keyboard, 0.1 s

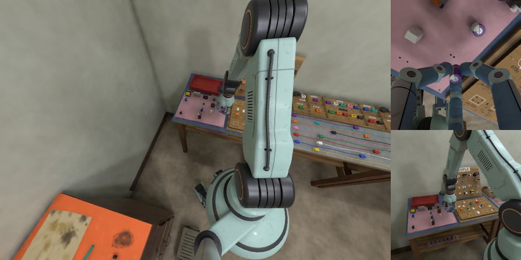R 179 681 519, 0 100 0, 99 0 -13, 11, tips 0 -14 146, 12 7 145, -11 6 146. Base. Head -32 61. Camera 728, 0 87 48, 100 0 0

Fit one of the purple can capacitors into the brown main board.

> d18 r7 s5 q9 x11
